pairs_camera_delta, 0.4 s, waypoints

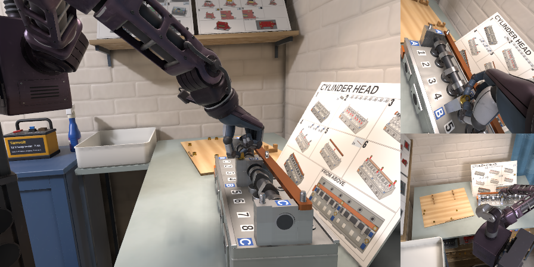R 85 49 536, 5 98 20, 87 -15 48, 3, tips 11 28 90, 19 49 92, 5 38 58, -8 35 52, -18 33 48. Base. Camera 294, -5 -98 -21

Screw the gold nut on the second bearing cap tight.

position x=+0 y=+0 z=+0 grip=-3 thumb thumb_x=+5 thumb_y=+0 thumb_z=-1 index index_x=-4 index_y=+0 index_z=-1 middle middle_x=+0 middle_y=+0 middle_z=-1 little little_x=+0 little_y=+0 little_z=+0 | base forward=+0 left=+0 turn_left=+0.0
